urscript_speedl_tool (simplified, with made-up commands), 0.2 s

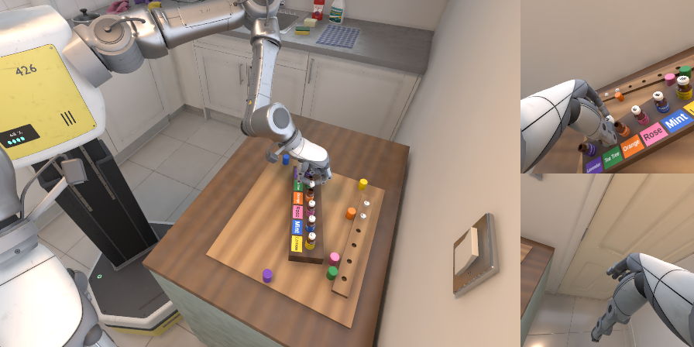R -189 373 80, 0 100 0, 64 0 -77, 104, tips 9 -10 133, 25 112 135, 7 113 135, -11 113 131. L 151 586 512, 8 100 -1, -99 8 12, 3, tips 18 -37 122, 19 -64 124, 7 -49 69, -11 -46 61. Base. Camera 699, 0 73 68, 100 0 0

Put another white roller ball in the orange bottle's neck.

right: speedl(in_tool([0.000, 0.000, 0.000, 0.00, 0.00, 0.00]), a=5)
right: rq_move(0)
right: set_thumb([0.000, 0.000, 0.000])
right: set_index([0.000, 0.000, 0.000])
right: set_middle([0.000, 0.000, 0.000])
right: set_ring([0.000, 0.000, 0.000])
left: speedl(in_tool([-0.002, 0.007, 0.041, 0.03, 0.01, 0.00]), a=5)
left: rq_move(255)
left: set_thumb([0.000, -0.008, 0.000])
left: set_index([0.000, 0.005, -0.003])
left: set_middle([0.000, 0.000, 0.000])
left: set_ring([0.000, 0.000, 0.000])
set_base([0.000, 0.000, 0.00])
